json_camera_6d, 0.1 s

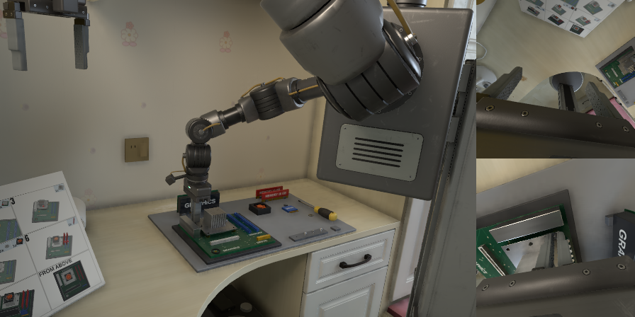R -138 190 1269, -7 96 28, -48 -28 83, 8. L -303 -158 643, -7 96 27, 41 -22 88, 110. Base. Camera 1351, 7 -96 -27
{"right": {"position": [-0.138, 0.190, 1.269], "rotation": [-0.873, 0.076, -0.481, -0.482, -0.278, 0.831], "gripper": 0.008}, "left": {"position": [-0.303, -0.158, 0.643], "rotation": [-0.908, -0.174, 0.381, 0.413, -0.220, 0.884], "gripper": 0.110}, "base": [0.000, 0.000, 0.000]}

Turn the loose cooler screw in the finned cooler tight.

{"right": {"position": [-0.138, 0.190, 1.269], "rotation": [-0.964, 0.008, -0.265, -0.256, -0.287, 0.923], "gripper": 0.005}, "left": {"position": [-0.303, -0.158, 0.643], "rotation": [-0.908, -0.174, 0.381, 0.413, -0.221, 0.884], "gripper": 0.110}, "base": [0.000, 0.000, 0.000]}
